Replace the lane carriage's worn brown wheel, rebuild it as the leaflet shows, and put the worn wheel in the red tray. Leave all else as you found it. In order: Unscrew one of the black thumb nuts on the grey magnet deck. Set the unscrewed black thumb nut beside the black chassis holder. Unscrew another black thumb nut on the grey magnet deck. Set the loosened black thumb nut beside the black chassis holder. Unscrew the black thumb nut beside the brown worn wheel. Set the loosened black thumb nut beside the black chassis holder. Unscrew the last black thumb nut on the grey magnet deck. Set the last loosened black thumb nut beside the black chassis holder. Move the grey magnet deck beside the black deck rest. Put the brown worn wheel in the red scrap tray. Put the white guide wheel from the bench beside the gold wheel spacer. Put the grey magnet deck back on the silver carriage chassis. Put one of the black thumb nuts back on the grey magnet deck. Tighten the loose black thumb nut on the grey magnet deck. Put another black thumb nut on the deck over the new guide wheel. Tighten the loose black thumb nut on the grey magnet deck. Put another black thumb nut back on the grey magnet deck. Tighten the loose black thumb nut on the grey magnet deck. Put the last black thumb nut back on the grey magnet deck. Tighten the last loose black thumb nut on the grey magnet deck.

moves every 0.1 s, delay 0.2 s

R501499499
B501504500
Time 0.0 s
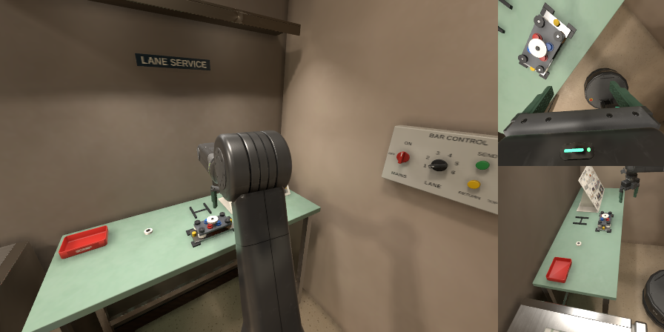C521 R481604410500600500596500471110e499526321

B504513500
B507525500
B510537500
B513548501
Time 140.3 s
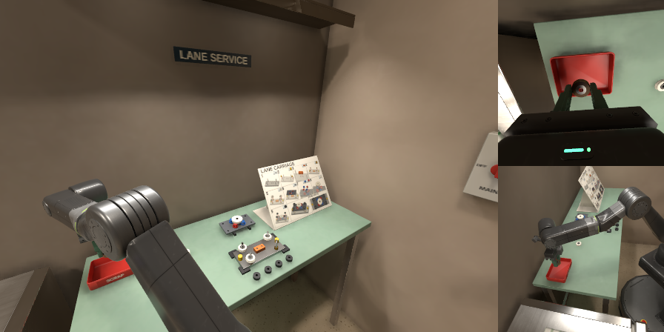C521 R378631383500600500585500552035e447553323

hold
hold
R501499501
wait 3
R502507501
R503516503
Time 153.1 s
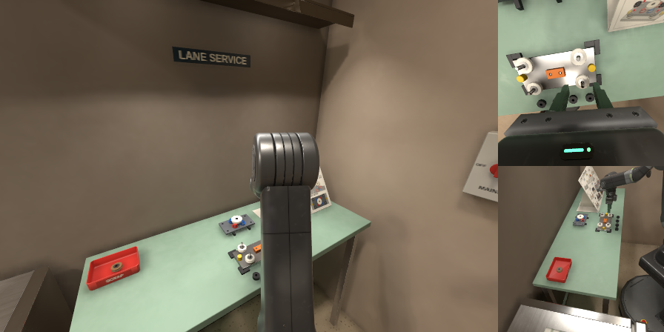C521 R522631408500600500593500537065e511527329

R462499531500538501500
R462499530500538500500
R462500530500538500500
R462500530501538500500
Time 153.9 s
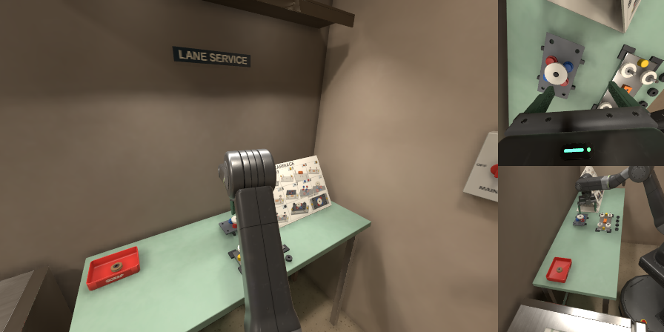C521 R490632437500600500573500431106e496544351

R490499508501512501500
R497499501
hold
hold
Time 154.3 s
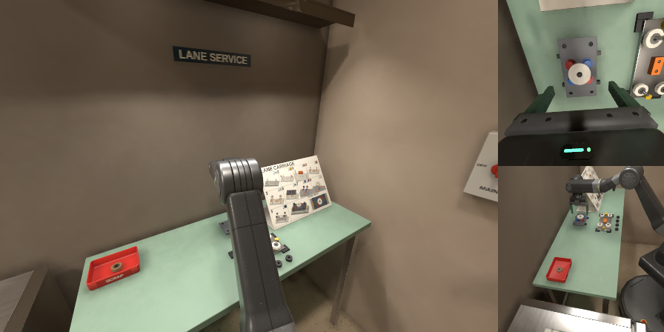C521 R482632443500600500551500414106e493548354

hold
R504506501
R507514503
R508523504
R507529504
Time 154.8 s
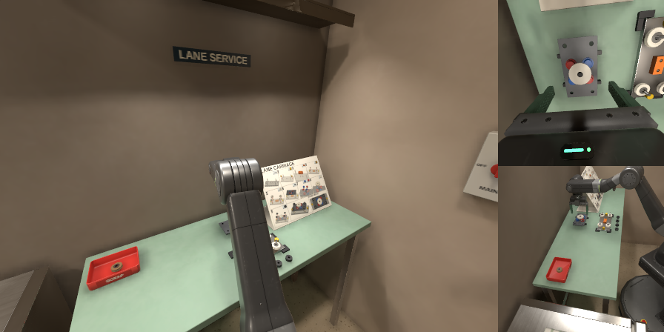C521 R483634444500600500552500414106e493549356

R504529502500501500500
R502526500
R501517499501500500500
R501510498
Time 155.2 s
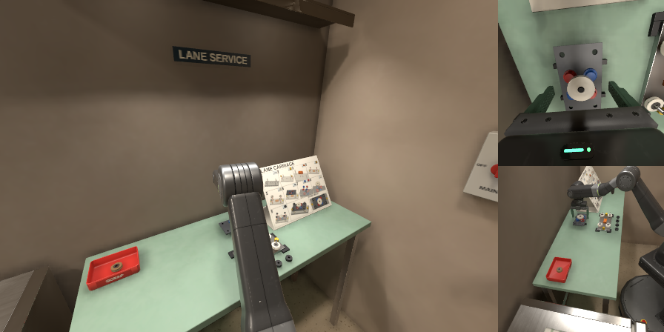C521 R485646446500600499551500414106e493554360

hold
R500500499
hold
R501499499500500500460
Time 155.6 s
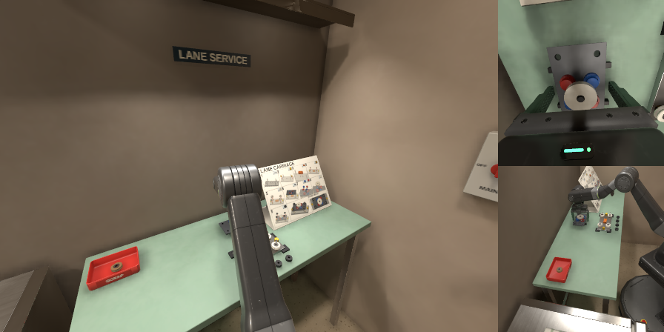C521 R485650446500600500551500414106e493554361

R501499499500500500460
R501499499500500500460
hold
R500499499500500500460
R500499499500500500460
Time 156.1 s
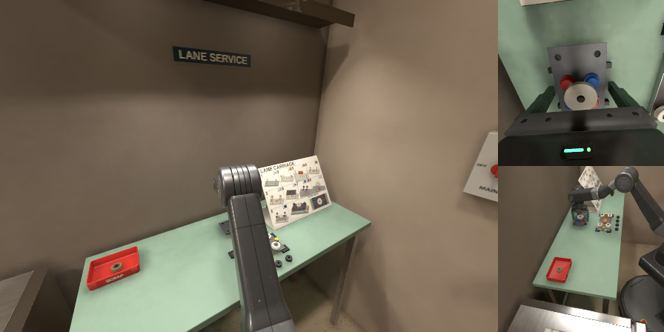C521 R485650446500600500551500414087e493554361

R500499499500500500490
R501499499500500500490
R501499499500500500490
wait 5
R500493499
R500486499
R501476499
R501470498
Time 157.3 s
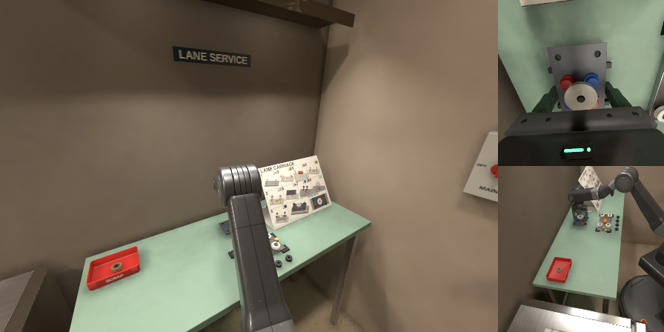C521 R485649446500600500551500414087e493554360

R503471495
R507476489
R514485477
R521492465
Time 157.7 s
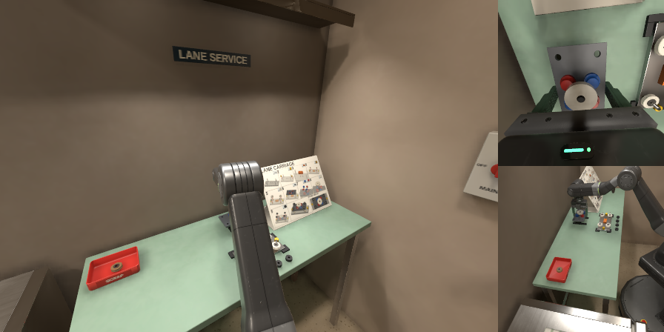C521 R486637443500600500551500414087e495547354

R525496459
R525498458500499500500
R525499459
R525498459
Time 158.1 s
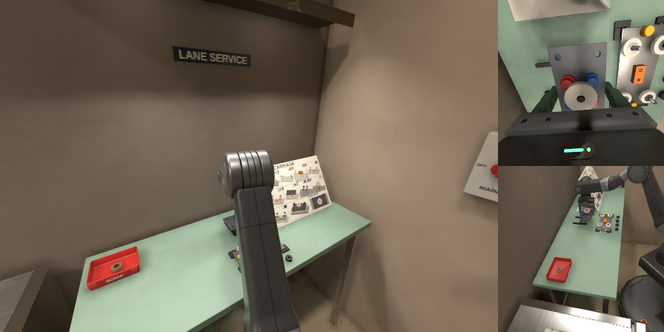C521 R495635430500600500552500414087e500537343

R525498458
R524499460
R519500469
R512501480
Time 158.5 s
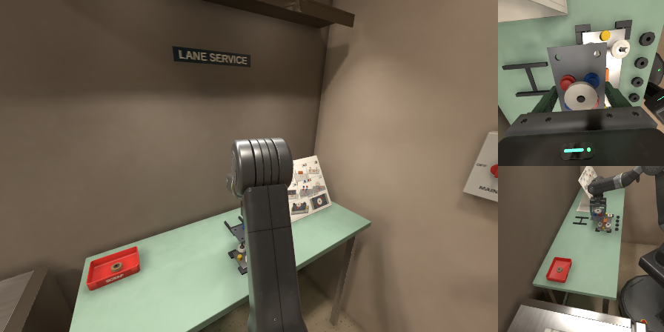C521 R506634410500600500552500414087e506528328

R506501490
hold
hold
hold
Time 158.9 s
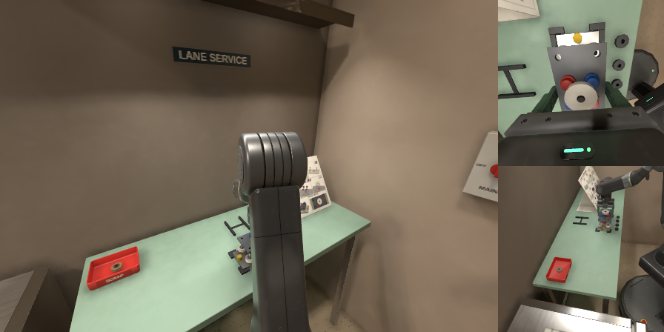C521 R510636405500600500552500415087e507527327

R500502499
R500505499
R500506499
R500506499
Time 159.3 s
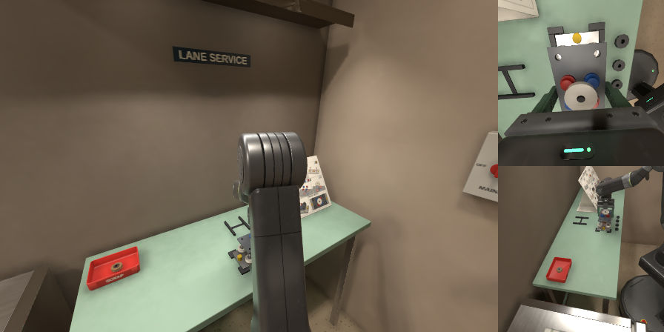C521 R510638405500600500552500415087e507528328

R500505498
R500503499
hold
hold
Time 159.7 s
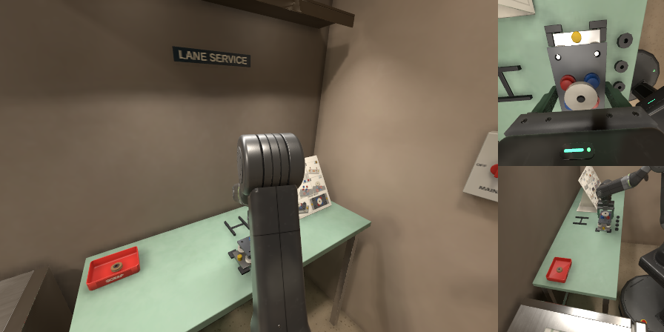C521 R510641405500600500552500415087e507528329

hold
R501500499
R501504499
R500507498
R500507498
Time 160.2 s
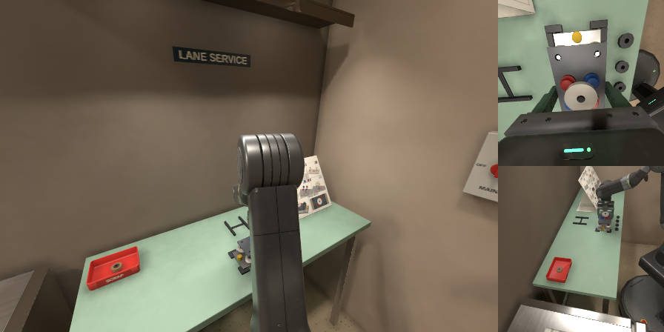C521 R510641405500600500552500415087e507529330

R500505499
R501503499
R501501499
hold
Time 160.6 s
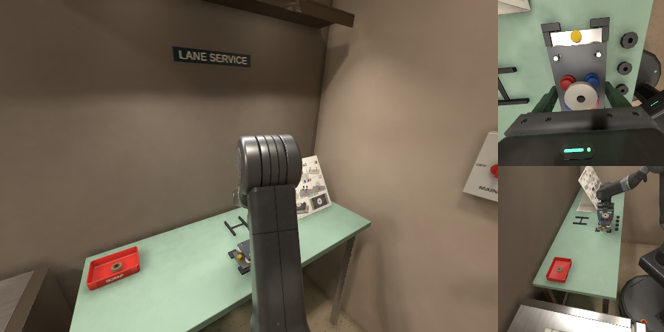C521 R510645405500600500552500415087e507529331

R500500499
hold
R500501499500499500517
R500500499
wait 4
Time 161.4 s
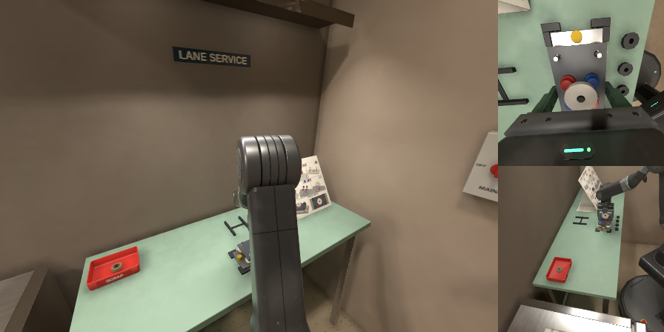C521 R510645405500600500553500415100e507530331

hold
hold
R500491499500494500500
R500482498500486500460
R501473497500478500460
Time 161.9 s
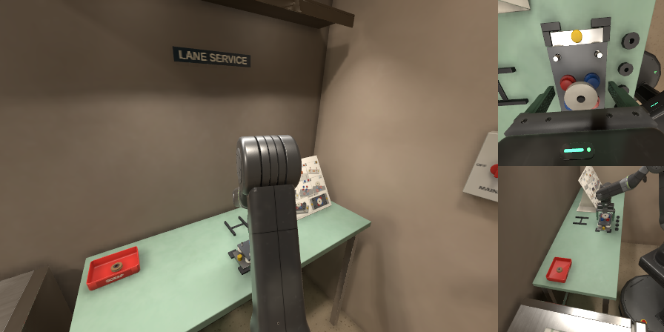C521 R510644405500600500556500417104e507529331

R502470494500472500460
R506477483500469500500
R509487471500469500500
R512494462500469500500
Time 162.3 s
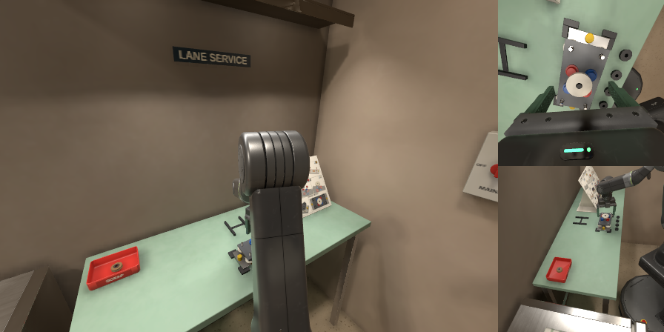C521 R511633401500600500584500445104e508525322

R513499458500469500500
R511507464500469500500
R507514475500470500460
R504517487499475500472
